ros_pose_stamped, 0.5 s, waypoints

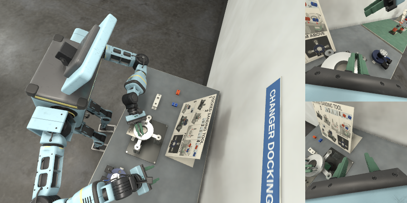R 529 -393 260, 62 37 -69, 50 -86 -1, 50. L 434 -188 196, 42 -79 -46, -88 -48 2, 10. Base. Camera 461 -457 1154, 2 45 -89, 99 12 8
right_pose: {position: {x: 0.5293, y: -0.3931, z: 0.2604}, orientation: {x: -0.887, y: -0.239, z: -0.381, w: 0.106}}
right_gripper: {position: 0.0505}
left_pose: {position: {x: 0.4343, y: -0.1875, z: 0.1963}, orientation: {x: 0.736, y: -0.431, z: 0.443, w: 0.275}}
left_gripper: {position: 0.0096}
base: {forward: 0.0000, left: 0.0000, turn_left: 0.000}

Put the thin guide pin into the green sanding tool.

right_pose: {position: {x: 0.5280, y: -0.3929, z: 0.2610}, orientation: {x: -0.887, y: -0.239, z: -0.381, w: 0.106}}
left_pose: {position: {x: 0.4340, y: -0.1855, z: 0.1923}, orientation: {x: 0.737, y: -0.431, z: 0.443, w: 0.274}}
left_gripper: {position: 0.0000}
base: {forward: -0.0004, left: -0.0001, turn_left: 0.000}
